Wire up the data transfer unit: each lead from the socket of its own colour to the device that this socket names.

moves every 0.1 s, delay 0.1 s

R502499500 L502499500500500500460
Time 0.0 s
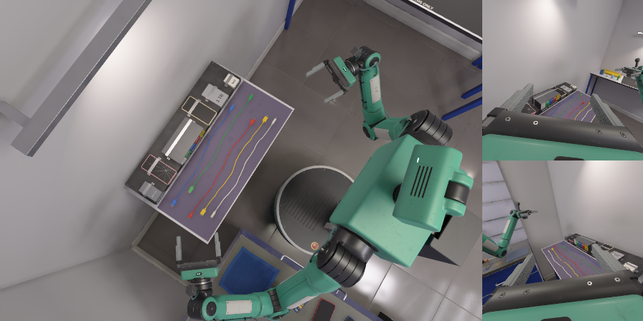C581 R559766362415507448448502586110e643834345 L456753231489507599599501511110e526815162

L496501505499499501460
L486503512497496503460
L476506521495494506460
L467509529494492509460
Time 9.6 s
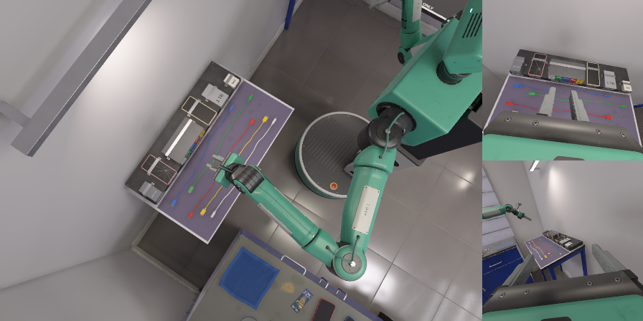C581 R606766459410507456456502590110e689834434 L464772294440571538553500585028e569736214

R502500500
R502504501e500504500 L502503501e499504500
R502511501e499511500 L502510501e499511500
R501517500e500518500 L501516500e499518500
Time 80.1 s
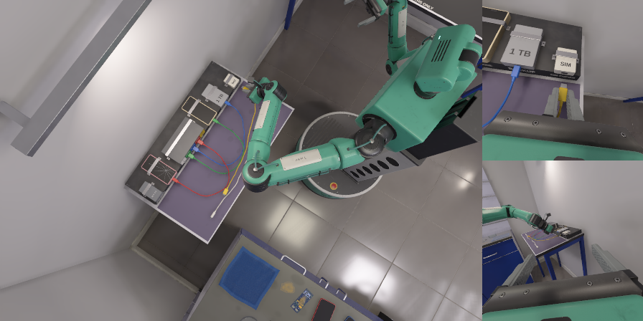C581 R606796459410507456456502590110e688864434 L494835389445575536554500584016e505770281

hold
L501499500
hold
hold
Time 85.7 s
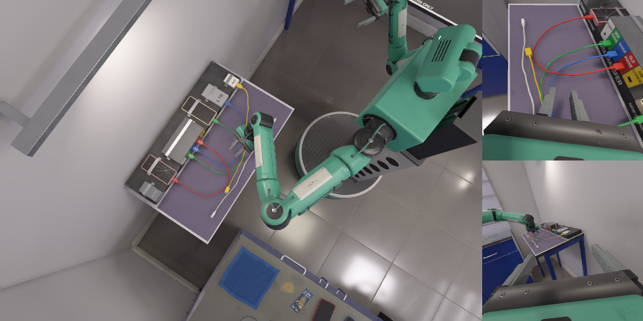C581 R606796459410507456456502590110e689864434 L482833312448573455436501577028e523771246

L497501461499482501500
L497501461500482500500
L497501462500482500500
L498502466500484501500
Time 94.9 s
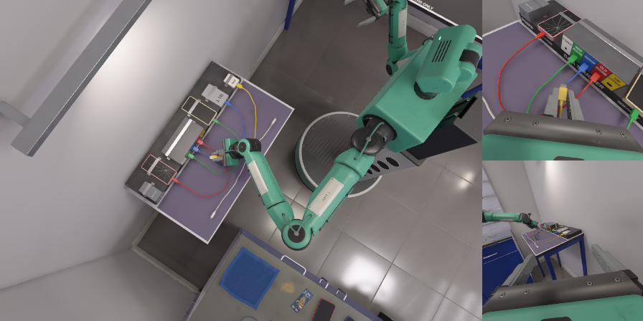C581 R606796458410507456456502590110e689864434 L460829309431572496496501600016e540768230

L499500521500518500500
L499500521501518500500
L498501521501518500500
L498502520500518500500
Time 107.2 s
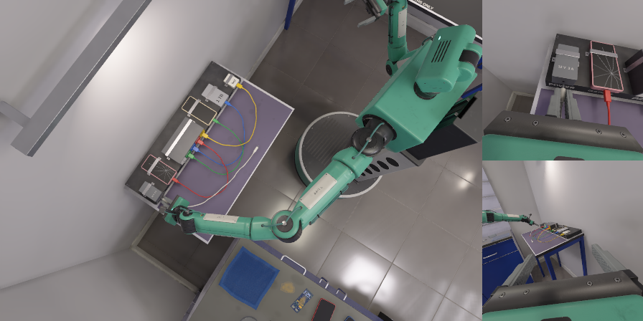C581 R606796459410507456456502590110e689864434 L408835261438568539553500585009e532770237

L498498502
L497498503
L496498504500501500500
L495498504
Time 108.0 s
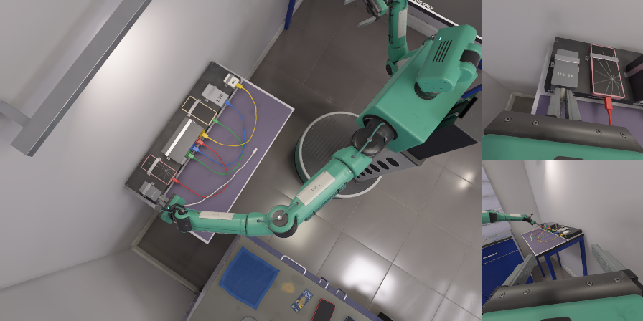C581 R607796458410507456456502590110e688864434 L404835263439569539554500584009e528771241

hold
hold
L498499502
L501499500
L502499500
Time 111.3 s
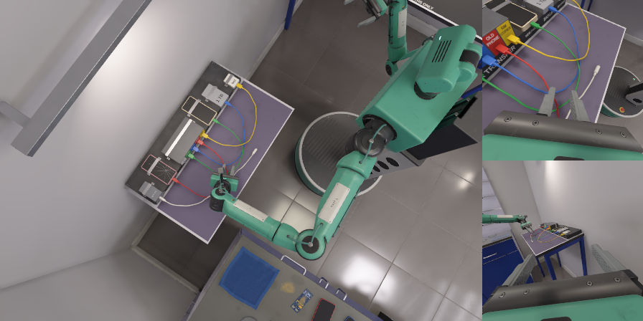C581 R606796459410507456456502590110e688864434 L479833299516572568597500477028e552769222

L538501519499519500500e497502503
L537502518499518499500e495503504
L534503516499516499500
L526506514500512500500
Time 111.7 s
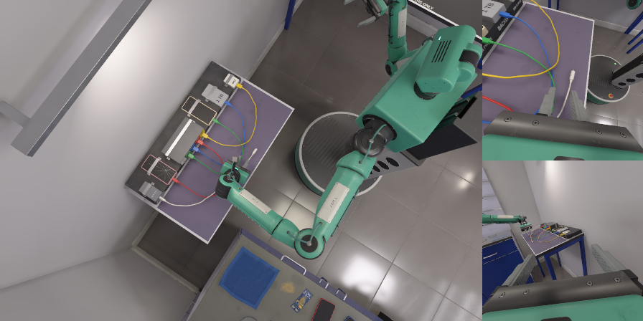C581 R606796459410507456456502590110e688864434 L493834306532573561589499454028e551770223

L516509510500507500500
L508506505
hold
hold
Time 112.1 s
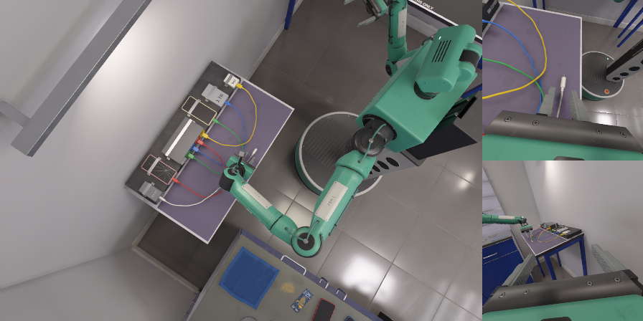C581 R606796459410507456456502590110e688864434 L501838311539573556582499443028e548769224

hold
L506503507500500500495
L512509514
L513512515
L511512513
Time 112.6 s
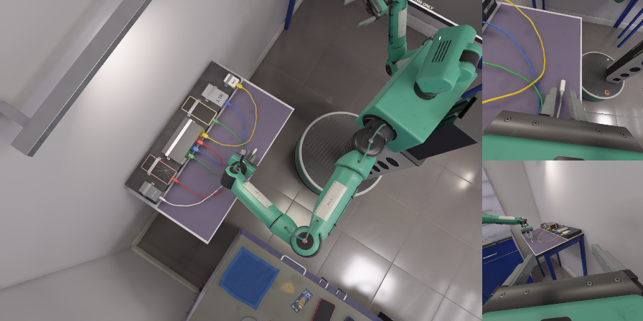C581 R606796458410507456456502590110e688864434 L503840314540573556582499443023e548769224

L508511510
L505509505
L503505502
hold
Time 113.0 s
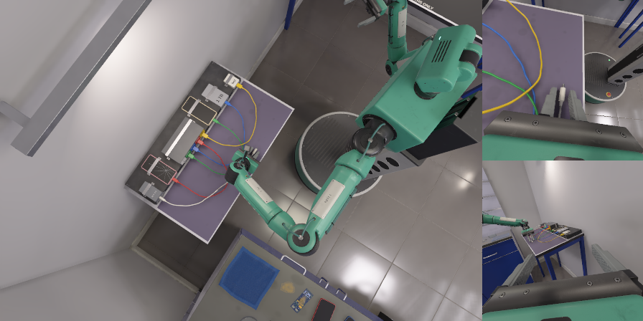C581 R606796459410507456456502590110e688864434 L507845318540573556582499443023e545769226

hold
L502499501500499500477
hold
hold
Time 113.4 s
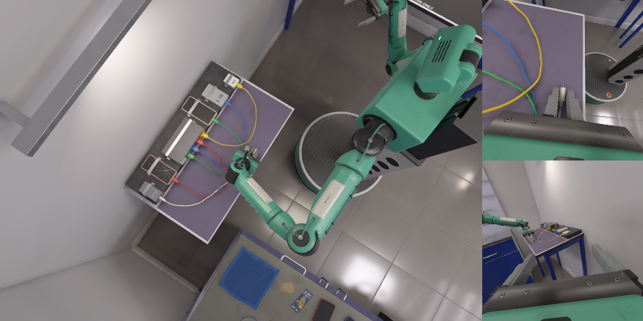C581 R606796459410507456456502590110e688864434 L507845319539573557583499444010e545769226

L501499500
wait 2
L496489496500499500500
L491479492500496500500
L486477491500490501500
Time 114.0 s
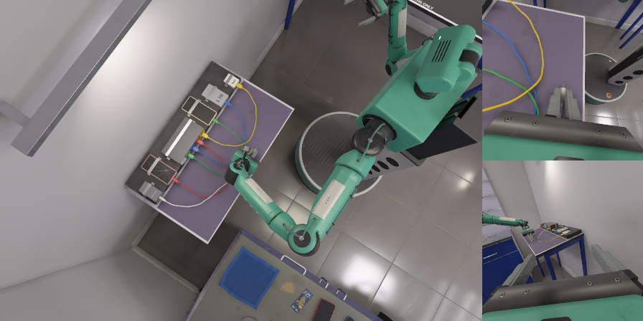C581 R606796459410507456456502590110e688864434 L505842317538573557584499445009e546769225

L481479493500485501500e514501491
L478481494500482500500e513502492
L478483495500482500500e511501495
L477486494500481500500e509499496
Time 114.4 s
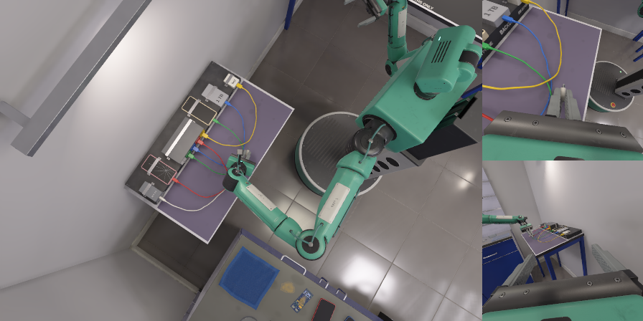C581 R606796459410507456456502590110e688864435 L496834314524573564594499466009e552769222

L476488494500482500500e507500496
L474491493500481500500
L474494493500481501500
L474497493500481501500
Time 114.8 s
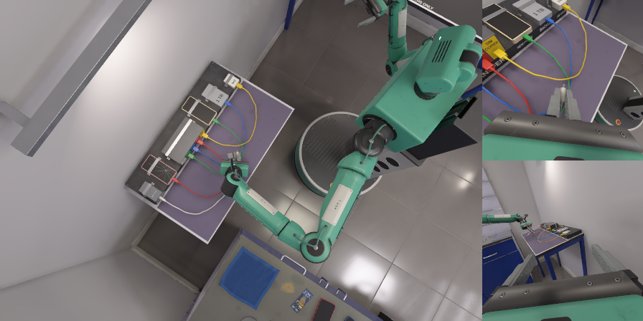C581 R606796459410507456456502590110e688864434 L485830311505573568600499494009e555769220

L474498493500482500500
L473498493500482500500
L472499493500481501500
L472499492500481501500
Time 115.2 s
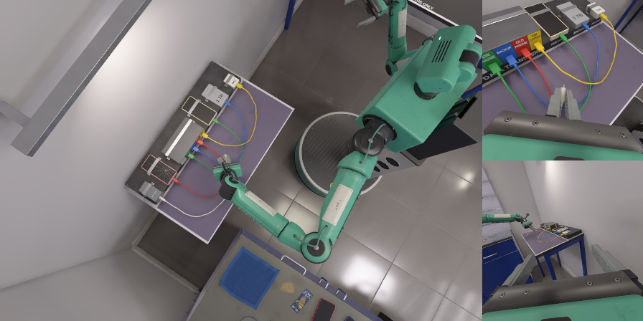C581 R606796459410507456456502590110e688864434 L472829308486573567597499523009e556768220

L473498492500482500500
L473498492500482500500e495500502
L473500491500481501500
L472500491500481501500
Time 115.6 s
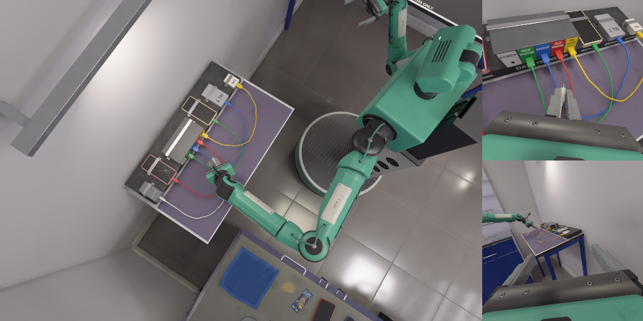C581 R606796459410507456456502590110e688864434 L461829305470573561589499545009e554767221

L473501492500481500500
L473501492500481500500
L474502491500482501500
L474503492500482501500
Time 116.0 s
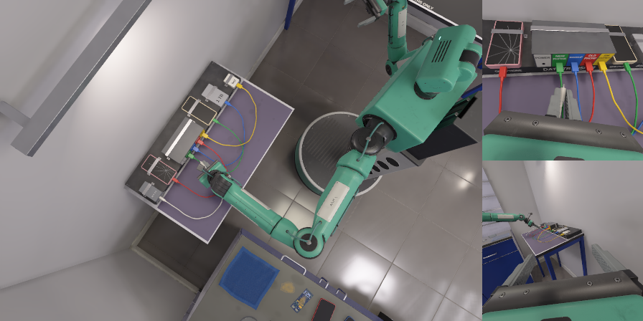C581 R606796459410507456456502590110e688864434 L447831300452573548570499571009e549766223

L475505494500483500500
L478506500500489500500
L484507504499494500500
L492503503
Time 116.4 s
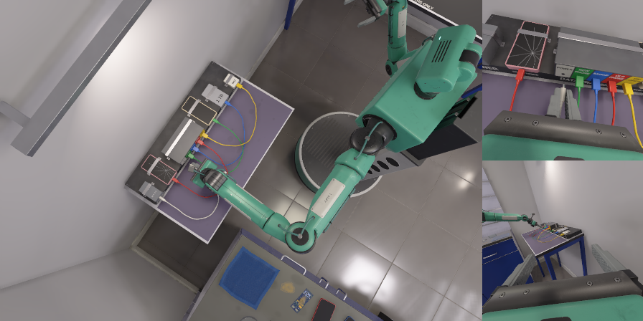C581 R606796459410507456456502590110e688864434 L436834299443573537554499584009e543766228

hold
L501498499
hold
L501499501
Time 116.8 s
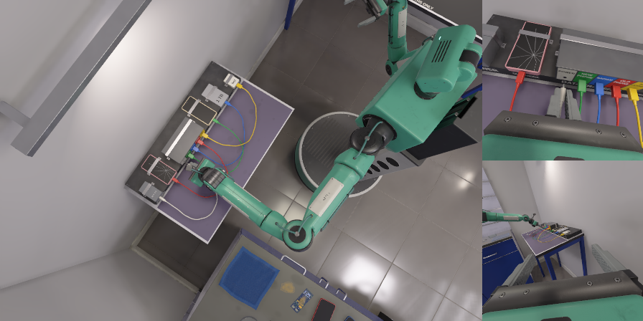C581 R607796458410507456456502590110e688864434 L435835299442573536553500585009e541767229

L499499502
L497498503
L497498503
L497498503
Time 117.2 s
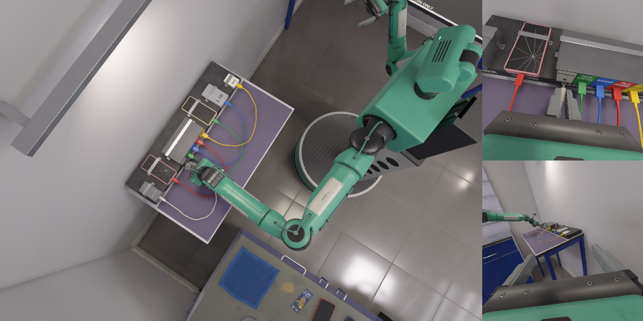C581 R606796459410507456456502590110e688864434 L433835300442573536553500585009e540767230

L497498503
L497498503
L497498503
L496498504
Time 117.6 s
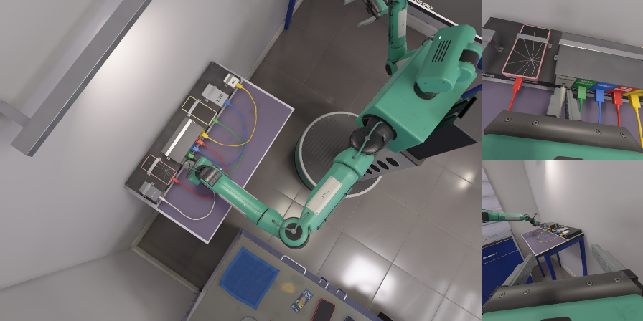C581 R606796459410507456456502590110e688864434 L432835301442573536553500585009e538768231

L495498504
L493498505
L493499505
L492499506
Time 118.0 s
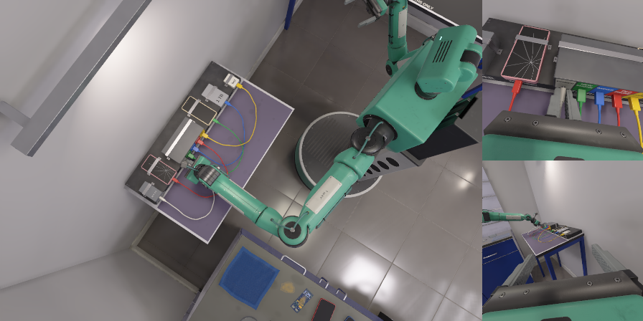C581 R607796458410507456456502590110e688864434 L430835302443574536553500585009e536768233

hold
hold
hold
L498499502
L500498500
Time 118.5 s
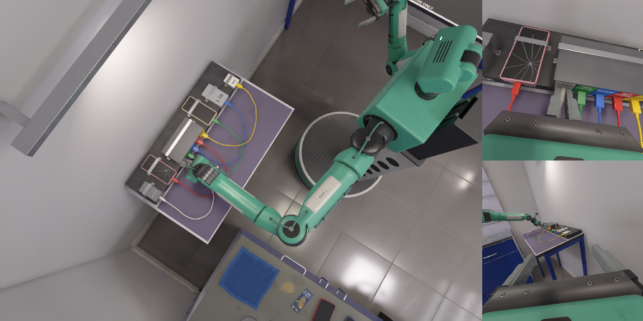C581 R607796458410507456456502590110e688864434 L429835302443574536553500585009e535769234

L502498500
L503498499
hold
hold
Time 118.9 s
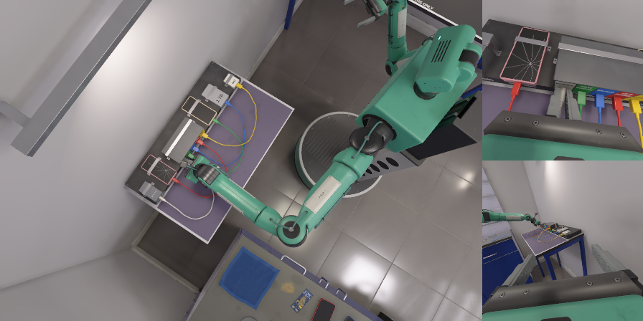C581 R606796459410507456456502590110e688864434 L429835302442573536553500585009e536768233

L502498500501500500518
L501498501
L501498500
L502497500
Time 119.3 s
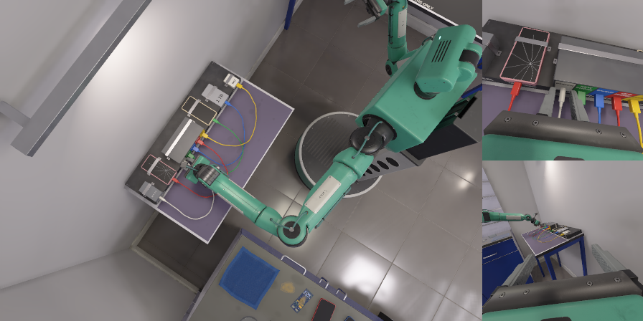C581 R606796459410507456456502590110e688864434 L429835302442573537553499585027e536768233

L507489496
L514479492
L524471485500500501500
L532466480e532496476
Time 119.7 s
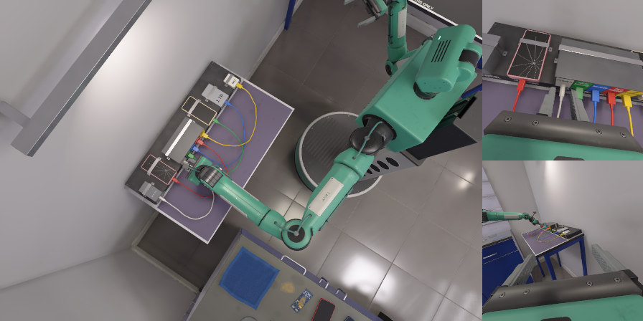C581 R606796459410507456456502590110e688864434 L433829300442573536553499585027e540767230

L536466478
L537467478501500501500
L536468478
L533471480
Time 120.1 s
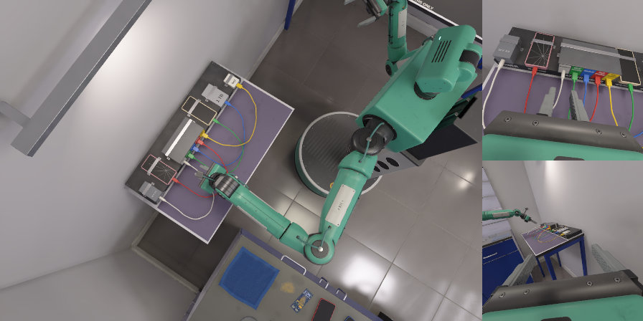C581 R606796458410507456456502590110e688864434 L449814290441572537553500585027e556764220

L526478484500501500500
L518485489
L509491495
hold
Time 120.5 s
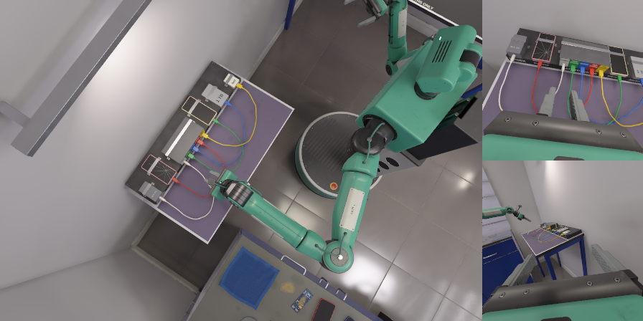C581 R607796459410507456456502590110e688864434 L459806284441572537553500585027e570762214

hold
hold
L502499500
hold
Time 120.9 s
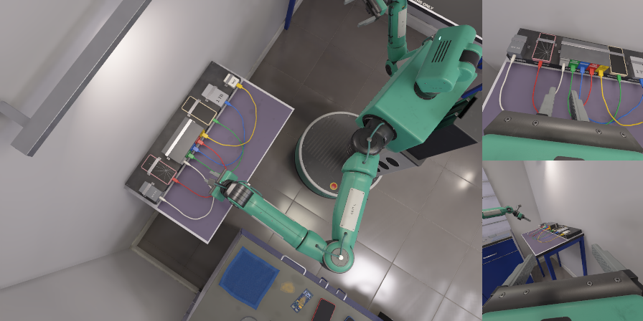C581 R606796459410507456456502590110e688864434 L459805284441572537553500585027e570762214

hold
hold
hold
hold
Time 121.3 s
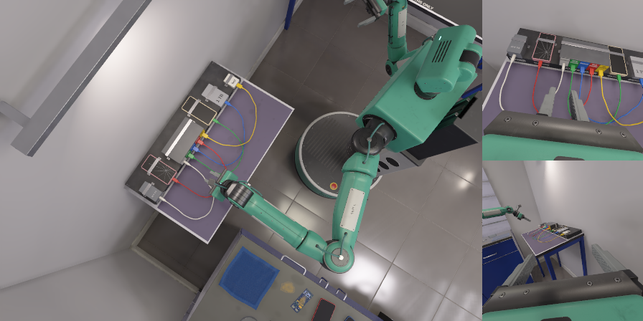C581 R606796459410507456456502590110e688864434 L459806284441572537553500585027e570762214

hold
hold
hold
hold
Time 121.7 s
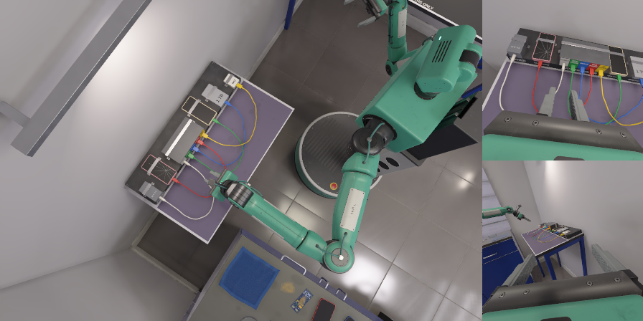C581 R606796459410507456456502590110e688864434 L459806284441572537553500585027e570762214

done
